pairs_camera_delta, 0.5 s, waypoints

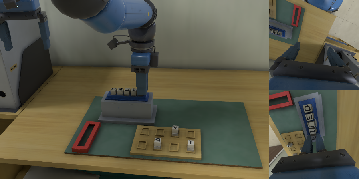R 23 -2 874, 2 89 46, 17 -45 88, 17. L -289 -122 798, 5 88 48, -100 4 3, 94. Camera 518, -5 -88 -48

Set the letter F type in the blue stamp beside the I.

R: position x=-1 y=+2 z=+1 rotation rx=+0.9 ry=+0.6 rz=-1.5 grip=+40 | L: position x=+0 y=+0 z=+1
